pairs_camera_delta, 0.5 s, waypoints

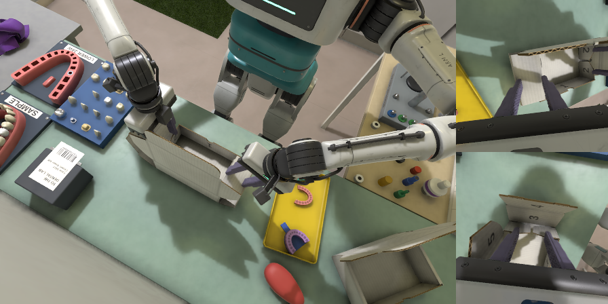R -175 -34 711, 2 46 89, 47 -79 40, 59. L 28 66 680, -43 21 88, -77 -60 -23, 46. Camera 1541, 9 -40 -91

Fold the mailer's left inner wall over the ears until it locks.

R: position x=+0 y=+5 z=+11 rotation rx=+0.5 ry=-0.2 rz=+0.0 grip=+1 | L: position x=-23 y=-4 z=+14 rotation rx=-0.2 ry=+0.7 rz=-0.9 grip=-1
